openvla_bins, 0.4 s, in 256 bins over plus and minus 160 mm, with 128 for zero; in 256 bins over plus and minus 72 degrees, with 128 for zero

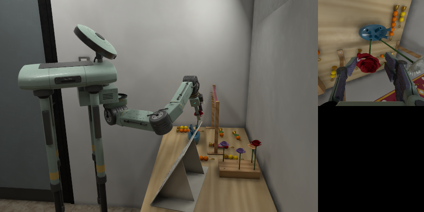R 243 45 1828, 27 74 61, 10 -65 75, 69. Base. Camera 802, -2 -96 -29

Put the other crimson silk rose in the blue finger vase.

125 121 123 128 128 128 158 128 128 128
